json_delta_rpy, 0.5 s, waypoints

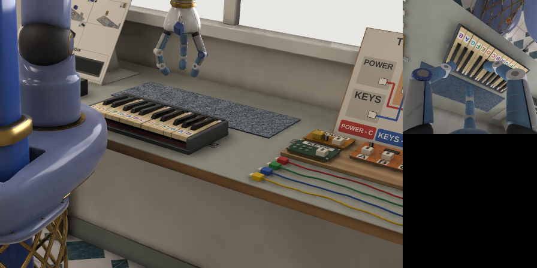R 327 -203 185, 1 -1 -100, 25 97 0, 60, tips 0 -38 147, 33 19 147, -33 19 147. Base. Camera -1140 -750 611, 89 29 -35, 33 -94 5

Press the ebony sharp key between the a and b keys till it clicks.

{"done": true}
